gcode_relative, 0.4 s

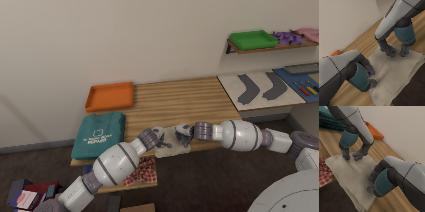R 722 -11 802, 4 0 -100, 94 33 4, 14, tips 21 40 153, 30 75 155, 6 75 155. L 739 124 802, 4 -1 -100, -93 37 -4, 15, tips 22 -40 153, 30 -75 154, 6 -75 154. Base. Camera 196 187 1660, 70 -10 -71, -21 -98 -6

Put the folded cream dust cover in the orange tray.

T1 G91 G1 X-15.0 Y1.7 Z0.0 A0.0 B0.0 C0.0 S17.8
T1 M100 (thumb) 1.9 0.4 0.2
T2 G91 G1 X-13.1 Y0.7 Z-0.2 A0.0 B0.0 C0.0 S17.6
T2 M100 (thumb) -0.2 -0.6 -0.3
